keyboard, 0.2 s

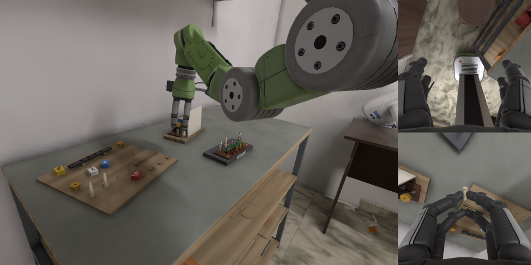R -52 236 650, -10 99 -1, 4 0 -100, 2, tips 18 -8 147, 18 10 147, -18 6 146, -18 -5 146. L -255 166 66, 0 100 0, 16 0 99, 126, tips 18 74 147, 18 -74 147, -18 -74 147, -18 74 147. Base. Camera 357, 2 37 93, 100 -6 0

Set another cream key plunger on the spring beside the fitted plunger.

R> d53 f2 w21 e1 x2
